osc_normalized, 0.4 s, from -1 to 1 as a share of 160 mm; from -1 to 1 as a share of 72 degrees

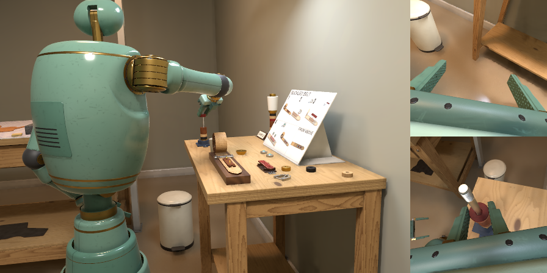R 670 5 1023, 24 68 -69, 94 -33 0, 33. L 296 226 599, 81 -22 -54, -33 -94 -12, 110. Base. Camera -703 -976 1201, 80 57 -17, 57 -82 -4

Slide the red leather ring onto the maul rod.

[-0.002, 0.005, -0.296, 0.000, 0.000, 0.000, 0.60, 0.000, 0.000, 0.000, 0.000, 0.000, 0.000, -1.00, 0.000, 0.000, 0.000]
